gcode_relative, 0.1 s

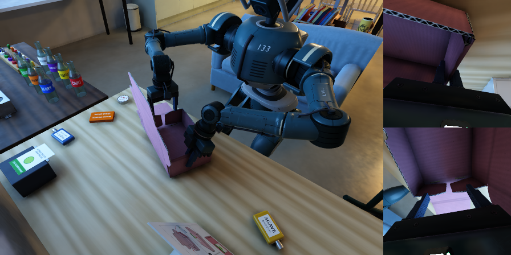R 462 -103 89, 1 -2 -100, 99 -12 1, 89. L 521 135 47, 40 -8 -91, 18 98 -1, 12. Base. Camera 824 527 671, -46 -57 -68, -79 61 2

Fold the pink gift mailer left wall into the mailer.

T1 G91 G1 X-0.4 Y0.0 Z0.3 A0.1 B-0.3 C0.3 S90.4
T2 G91 G1 X0.2 Y-0.7 Z0.8 A0.0 B0.0 C0.0 S1.2
